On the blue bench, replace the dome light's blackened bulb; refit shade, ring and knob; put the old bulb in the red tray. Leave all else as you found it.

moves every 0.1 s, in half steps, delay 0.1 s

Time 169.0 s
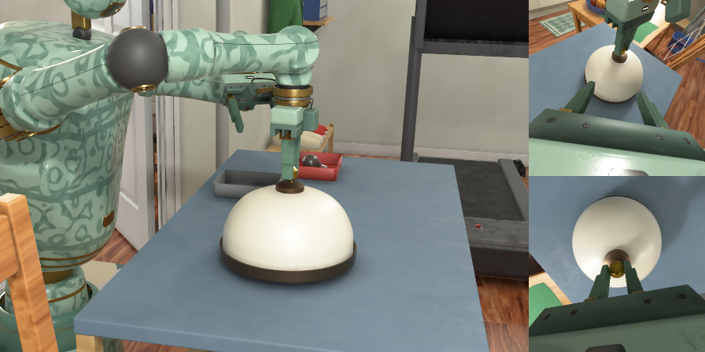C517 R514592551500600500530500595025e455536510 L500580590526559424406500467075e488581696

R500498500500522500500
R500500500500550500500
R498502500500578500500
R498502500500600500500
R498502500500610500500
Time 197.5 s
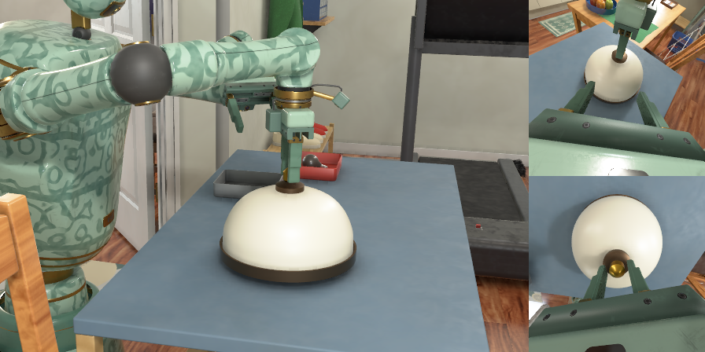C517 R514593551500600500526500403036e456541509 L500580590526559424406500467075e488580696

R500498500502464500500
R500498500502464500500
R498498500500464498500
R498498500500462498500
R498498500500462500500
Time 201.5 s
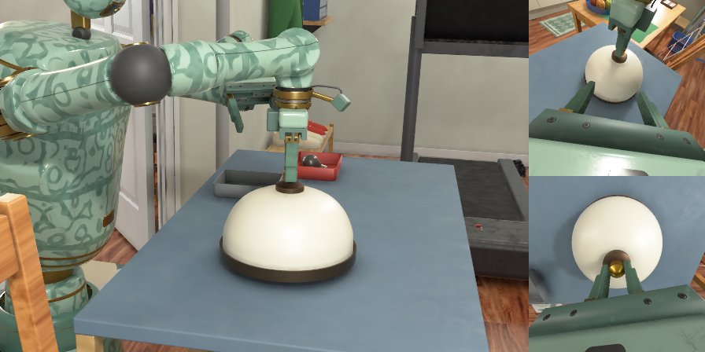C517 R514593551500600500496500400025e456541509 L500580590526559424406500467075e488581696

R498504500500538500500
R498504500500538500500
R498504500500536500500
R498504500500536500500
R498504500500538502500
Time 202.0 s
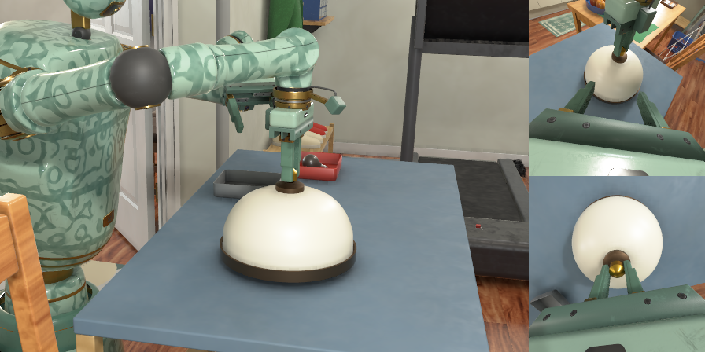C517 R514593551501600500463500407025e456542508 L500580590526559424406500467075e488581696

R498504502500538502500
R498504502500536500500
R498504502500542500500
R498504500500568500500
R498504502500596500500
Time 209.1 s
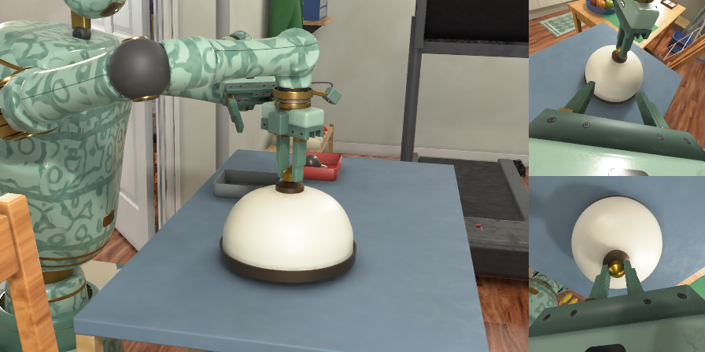C517 R514593551501600500561500421025e456539509 L500580590526559424406500467075e488581696

R498504500500610500500
R498504500500610500500
R498504500500610500500
R498504500500610500500
R498504502500606502500
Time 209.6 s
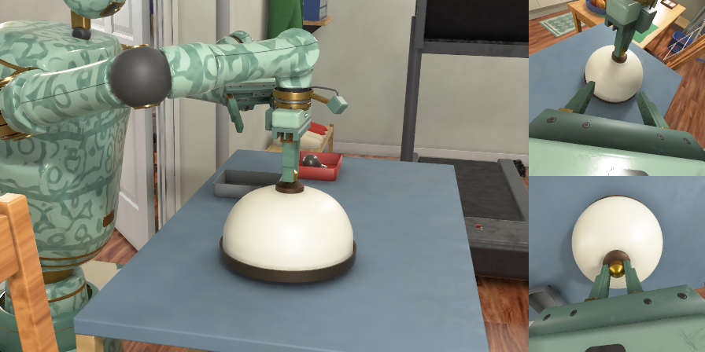C517 R514593551501600500465501406025e456542509 L500580590526559424406500467075e488581696

R498504502500580502500
R498504502500552500500
R498504502500540500500
R498504502500538500500
R498504502500536502500
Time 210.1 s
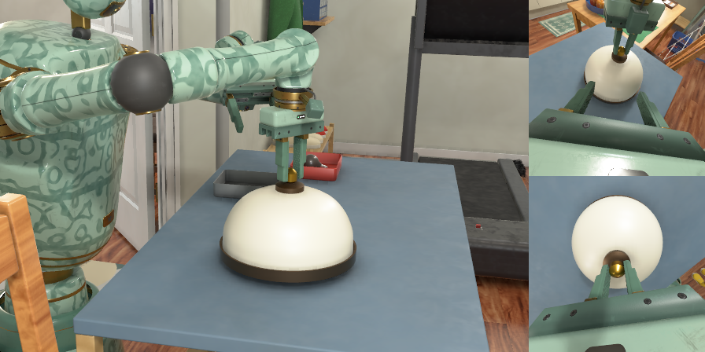C517 R514593551501600500418501443025e457544508 L500580590526559424406500467075e488581696

R500500500500492500500
hold
R500498500
hold
hold
R500502500
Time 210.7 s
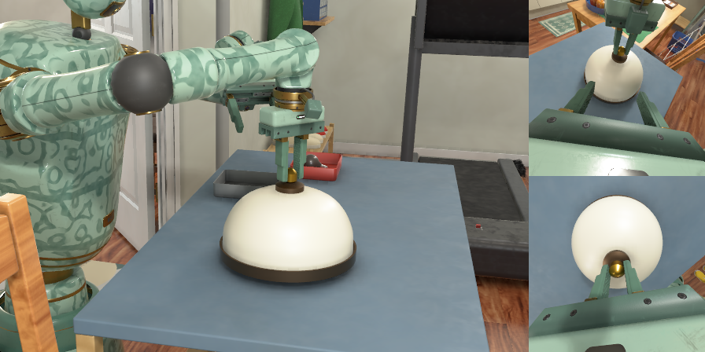C517 R514593551501600500418500443025e457544508 L500580590526559424406500467075e488581696

R500506500500502500500
R500506500500516500500
R500506500500534500500
R500508500500554500500
R500506500500566500500
R500506502500560500500
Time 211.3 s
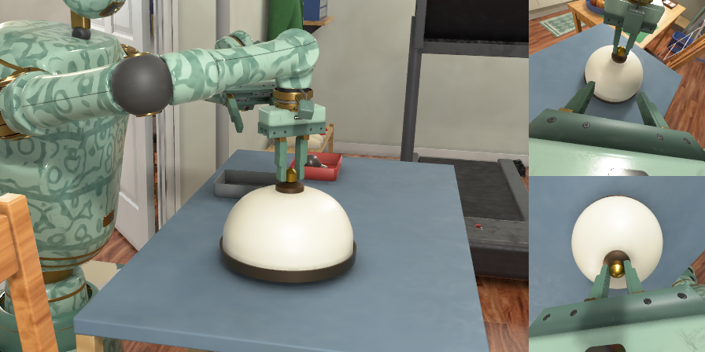C517 R514593551501600500408501462026e457545508 L500580590526559424406500467075e488581696

R500506502500546500500
R500504500500526500500
R500504500
hold
hold
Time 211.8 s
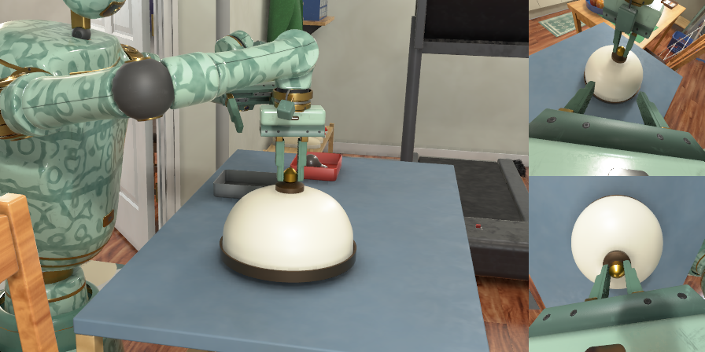C517 R514594551501600500400501494024e457546508 L500580590526559424406500467075e488581696

R500500500500500500500
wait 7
R500500500500500500521
hold
hold
hold
hold
hold
R498492500
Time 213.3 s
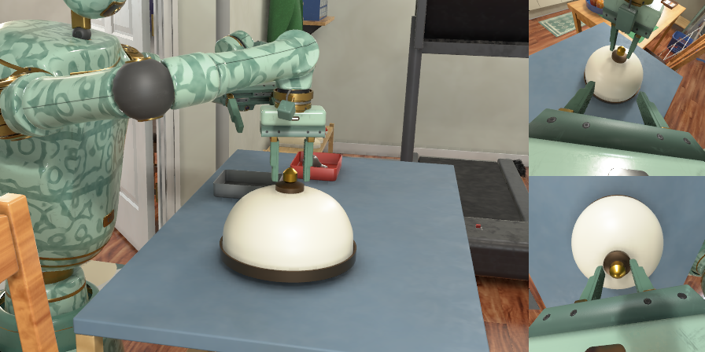C517 R515594551501600500400501494045e457546508 L500580590526559424406500467075e488581696

R496470501500500498500
R492446503497494494508
R481434507491476483500
R471434511485460472504
R465450512478448465500
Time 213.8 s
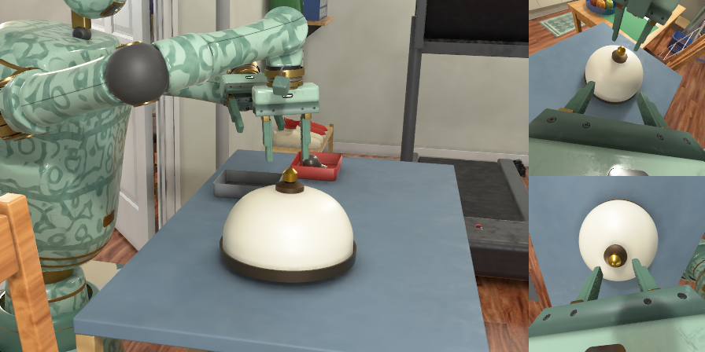C517 R512583552510599496402509482057e455541507 L500580590526559424406500467075e488581696

R462466514472444464504
R462474514466444465500
R460472515462446468504
R460472515458448468500
R460472515455452471503
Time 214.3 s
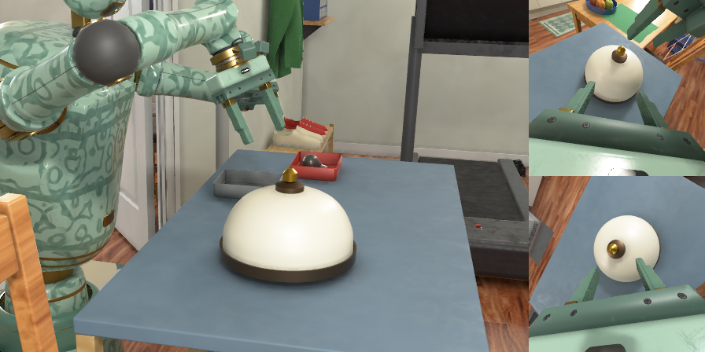C517 R502573556547587483430524432065e446532501 L500580590526559424405500467075e488581696

R460472516451456473500
R462472516452460475500
R469478511461470482500
R479484507472482488500
R488492504485492494500
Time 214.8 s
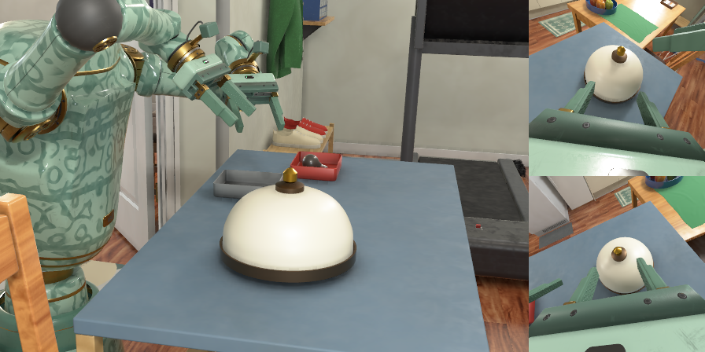C517 R492567559572564474463503407068e440521504 L500580590526559424405500467075e488581696

hold
hold
hold
hold
hold
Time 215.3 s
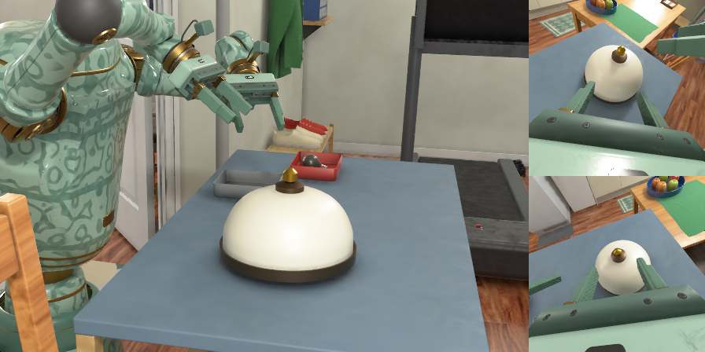C517 R492566560574561472465500406068e439519505 L500580590526559424406500467075e488581696

hold
hold
hold
hold
hold
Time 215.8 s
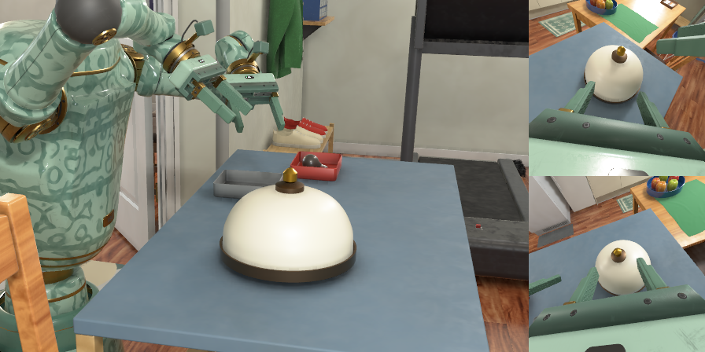C517 R492566560574561472465500406068e439519505 L500580590526559424406500467075e488581696

done
